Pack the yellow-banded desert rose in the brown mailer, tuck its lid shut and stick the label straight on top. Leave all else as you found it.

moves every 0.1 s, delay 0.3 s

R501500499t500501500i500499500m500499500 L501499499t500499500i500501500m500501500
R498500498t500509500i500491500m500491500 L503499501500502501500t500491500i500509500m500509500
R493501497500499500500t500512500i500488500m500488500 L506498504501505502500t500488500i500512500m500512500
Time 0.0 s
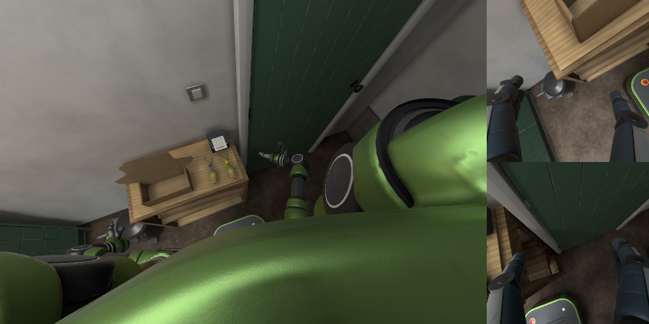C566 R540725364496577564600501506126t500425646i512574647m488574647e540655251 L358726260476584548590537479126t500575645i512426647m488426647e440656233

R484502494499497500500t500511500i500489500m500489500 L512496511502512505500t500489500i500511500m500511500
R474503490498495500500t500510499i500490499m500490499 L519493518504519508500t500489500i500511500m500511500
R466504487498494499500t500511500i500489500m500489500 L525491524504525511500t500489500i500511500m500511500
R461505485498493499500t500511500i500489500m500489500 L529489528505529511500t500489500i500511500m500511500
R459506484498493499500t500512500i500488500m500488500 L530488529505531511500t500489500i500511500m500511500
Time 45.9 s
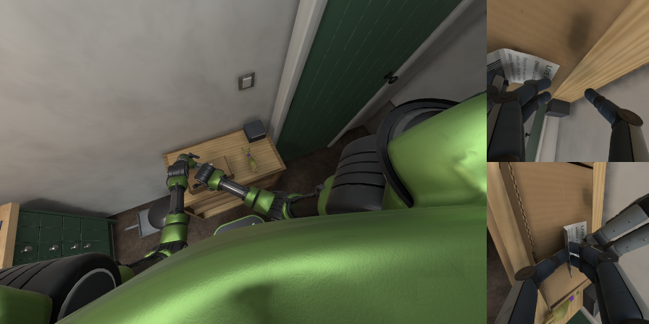C566 R449727332475579556469438572000t500495643i512506646m488505647e533655274 L437728352542583538431502572050t500534645i512467646m488467647e439656237

Rt500498500i500502500m500502500
Rt500497500i500503500m500503500 L500504499
Rt500496500i500504500m500504500 Li500500501
Rt500491501i500507500m500508500 Li500501502
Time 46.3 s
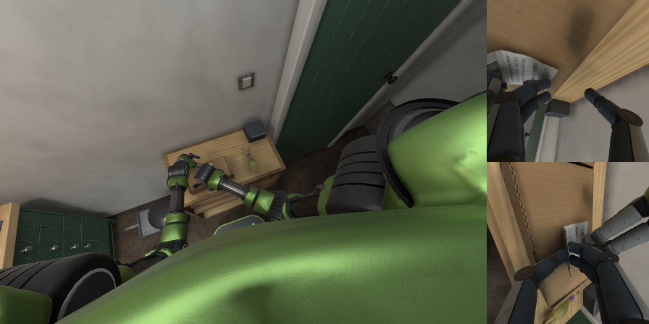C566 R449727332475579557469438572000t500493644i512507646m488507647e533655274 L437728353542583537431503572050t500534645i512467646m488467647e439656238

Rt500490501
Rt500490502
Rt500492501
hold
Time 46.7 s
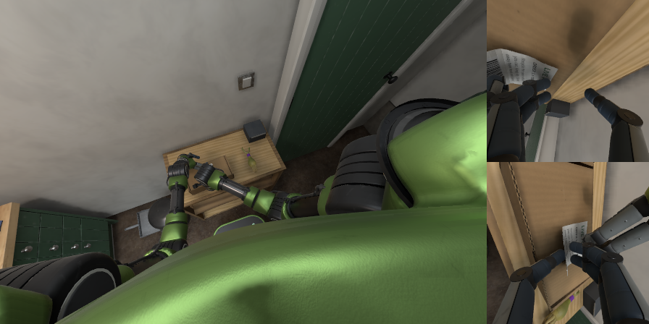C566 R449727332475579557469438572011t500485644i512513646m488513647e533655274 L437728353542583537431503572050t500534645i512466646m488467647e439656238

hold
R501500498
Rt500501501
R502500497t500502501
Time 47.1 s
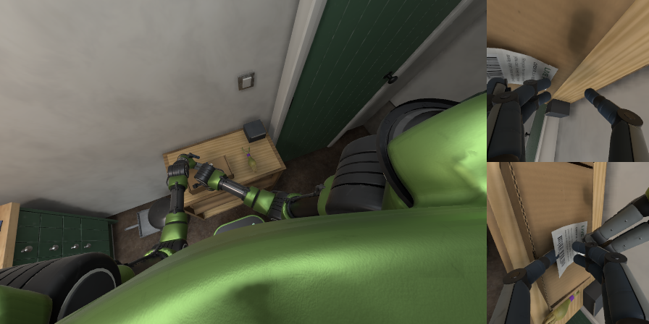C566 R449727332475579557469438572020t500478645i512515646m488515647e533655274 L437728353542583537431503572050t500534645i512467646m488467647e439656238

R502499497t500502500
R502499497t500503500 Li500502502
R502500497
R502500496t500502500
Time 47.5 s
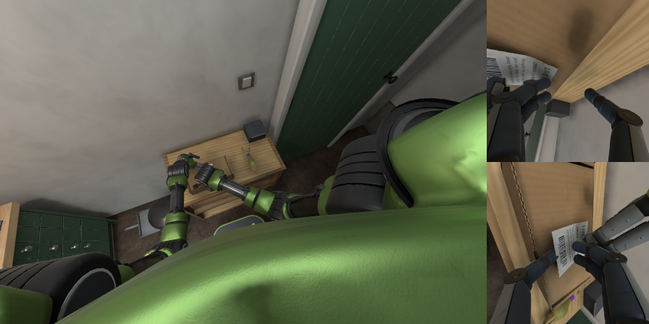C566 R449727331475579557469438572019t500479646i512515646m488515647e533655274 L437728353542583537431503572050t500534645i512466646m488467647e439656238

R502500495 Li500502501
R503499494t500501499
R504499493
R505499490
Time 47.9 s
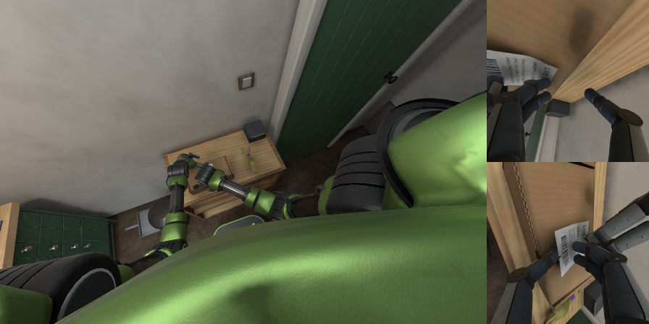C566 R450727331475579557469438572015t500483646i512515646m488515647e534656274 L437728353542583537431503572050t500534645i512466647m488467647e439656238

R507499486t500498500
R507497484t500500501 L501504499i500504500
R512495480t500501500 L501500499
R517491475t500496500i500505501m500505500 L501495498
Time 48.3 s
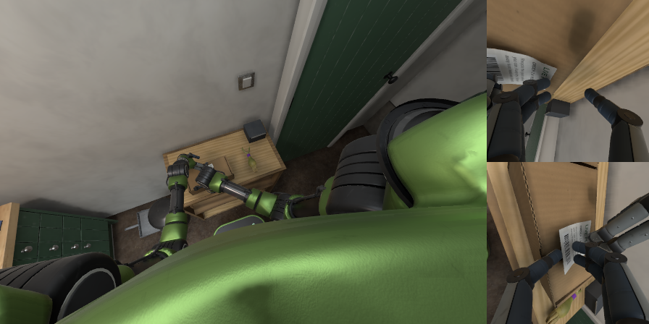C566 R451727328475579557469438572015t500483645i512515646m488515647e536656272 L437728353543583537431503572051t500534645i512466647m488467647e439656238

R526485473t500487500i500514501m500513500 L504493492
R534480474t500486500i500515501m500514500 L507492485
R543475478i500511500 L510496478i500499500
R550472482 L510501476
